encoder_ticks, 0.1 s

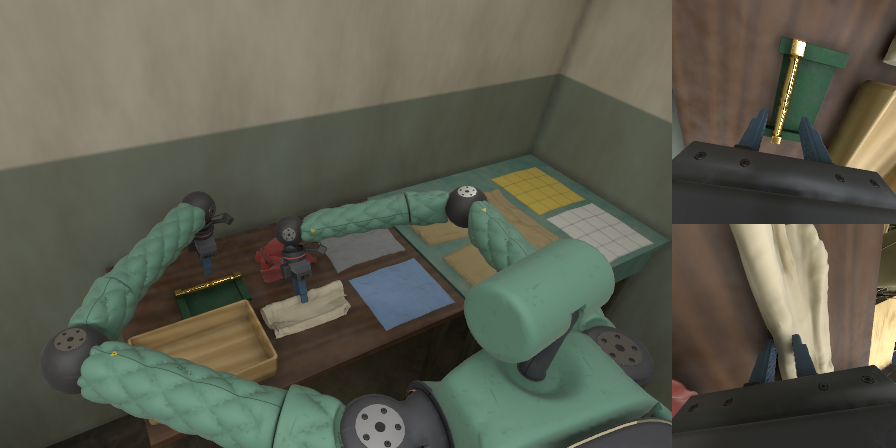R joints 91 8 -103 83 -64 88 -27, 696 170 27, -43 -6 -90, -89 -13 44, 23. L joints 91 58 -92 94 89 -88 -46, 823 425 106, 0 1 -100, -99 -14 0, 44. Torso joints 587. Camera -224 486 1073, 72 -32 -62, -35 -93 7
3082,2137,870,2992,1316,3046,1742,23,3079,2712,1001,3122,3066,1043,1529,44,587

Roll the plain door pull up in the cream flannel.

3056,2118,881,2925,1383,3118,1707,15,3078,2712,1001,3122,3066,1043,1529,44,587
